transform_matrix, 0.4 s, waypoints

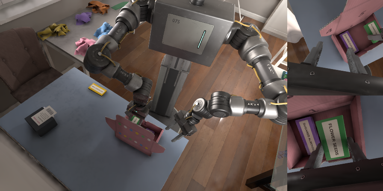R 449 -118 111, 20 -3 -98, -16 -99 0, 54. L 512 84 231, 36 -42 -84, -76 -65 0, 56. Base. Camera 935 3 1016, -60 -12 -79, -32 94 10
right matrix: 0.966 -0.163 0.203 0.449 -0.159 -0.987 -0.032 -0.118 0.206 -0.002 -0.979 0.111; gripper: 0.054
left matrix: 0.541 -0.762 0.356 0.512 -0.637 -0.648 -0.418 0.084 0.549 0.000 -0.836 0.231; gripper: 0.056
base: 0.000 0.000 0.000

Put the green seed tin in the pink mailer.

right matrix: 0.966 -0.162 0.203 0.454 -0.159 -0.987 -0.032 -0.119 0.206 -0.001 -0.979 0.052; gripper: 0.052
left matrix: 0.541 -0.762 0.356 0.512 -0.637 -0.648 -0.419 0.084 0.549 0.000 -0.836 0.230
